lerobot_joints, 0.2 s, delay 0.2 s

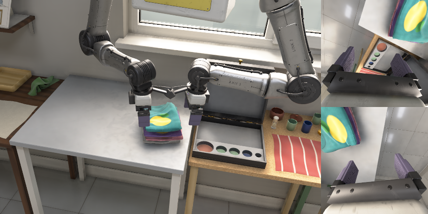R joints -14 24 -54 124 6 -97 -58, 136 -79 215, -6 3 -100, 90 44 -4, 94. L joints -5 33 -81 127 1 -90 19, 57 80 215, -1 -6 -100, -89 -44 4, 94. Torso joints 729. Base. Camera 1026 289 895, -79 -27 -56, -35 93 4
{"right_j1.pos": -14.0, "right_j2.pos": 23.5, "right_j3.pos": -54.3, "right_j4.pos": 124.0, "right_j5.pos": 5.6, "right_j6.pos": -97.1, "right_j7.pos": -57.6, "right_grip.pos": 100, "left_j1.pos": -4.8, "left_j2.pos": 33.4, "left_j3.pos": -81.1, "left_j4.pos": 127.3, "left_j5.pos": 1.5, "left_j6.pos": -90.1, "left_j7.pos": 19.1, "left_grip.pos": 100, "t1.pos": 728.9, "forward.pos": 0.0, "left.pos": 0.0, "turn_left.pos": 0.0}

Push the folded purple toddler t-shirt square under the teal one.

{"right_j1.pos": -11.3, "right_j2.pos": 21.3, "right_j3.pos": -52.8, "right_j4.pos": 125.8, "right_j5.pos": 6.5, "right_j6.pos": -101.1, "right_j7.pos": -59.2, "right_grip.pos": 100, "left_j1.pos": -2.8, "left_j2.pos": 35.7, "left_j3.pos": -79.4, "left_j4.pos": 131.9, "left_j5.pos": 2.8, "left_j6.pos": -93.6, "left_j7.pos": 17.9, "left_grip.pos": 100, "t1.pos": 728.4, "forward.pos": 0.0, "left.pos": 0.0, "turn_left.pos": 0.0}
